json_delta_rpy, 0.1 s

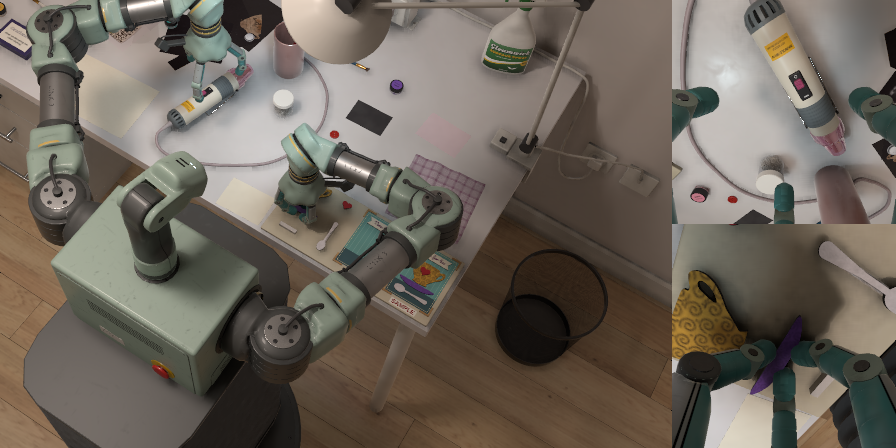R 413 -29 25, -1 0 -100, -100 0 1, 13, tips 0 -16 147, 12 8 147, -12 7 146. L 525 275 138, 0 0 -100, 26 97 0, 105, tips 0 61 147, 53 -30 147, -53 -30 146. Base. Camera -383 -464 1678, 43 19 -88, 53 -85 8

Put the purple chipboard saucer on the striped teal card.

{"right": {"position": {"x": -0.1, "y": 0.0, "z": 6.7}, "grip": 0.00}}
